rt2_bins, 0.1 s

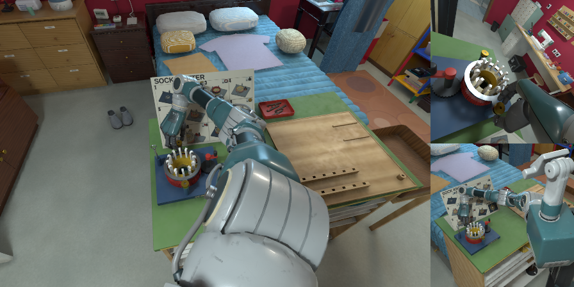R 401 -535 100, 1 0 -100, 16 99 0, 31, tips 15 24 125, 24 70 126, 6 70 126, -10 41 63, -22 39 57. Base. Head -70 50. Camera 81 -79 741, 22 -60 -77, -94 -34 0

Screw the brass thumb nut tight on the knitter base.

0 127 128 128 128 128 128 173 128 128 128 128 128 128 128 128 128 128 128 129 128 128 129 128 128 128 128 128
